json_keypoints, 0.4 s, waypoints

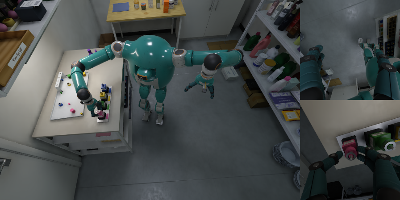R 489 -269 957, -1 1 -100, -99 -12 1, 35, tips 0 -26 145, 12 25 147, -12 25 146. L 308 388 1193, 0 0 -100, 0 -100 0, 126, tips 0 75 145, 12 -74 147, -12 -74 147. Base. Camera 818 278 1874, -49 -19 -85, -28 96 -5
{"right": {"points": [490.0, -270.1, 1076.7, 516.3, -265.7, 956.6, 462.1, -272.0, 956.9], "thumb": [0.0, -26.4, 145.2], "index": [11.5, 25.3, 146.6], "middle": [-11.5, 25.3, 146.3]}, "left": {"points": [308.5, 388.3, 1313.2, 308.5, 314.9, 1193.4, 308.4, 461.0, 1193.0], "thumb": [0.0, 75.1, 145.4], "index": [11.5, -74.0, 146.6], "middle": [-11.5, -74.0, 146.6]}, "base": [0.0, 0.0, 0.000]}

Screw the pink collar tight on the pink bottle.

{"right": {"points": [489.6, -271.8, 1078.5, 510.6, -275.4, 958.4, 468.0, -265.4, 958.7], "thumb": [0.0, -20.6, 145.2], "index": [11.5, 18.6, 146.6], "middle": [-11.5, 19.7, 146.3]}, "left": {"points": [308.4, 388.3, 1313.3, 308.5, 314.9, 1193.5, 308.4, 461.0, 1193.1]}, "base": [-0.1, 0.0, 0.000]}
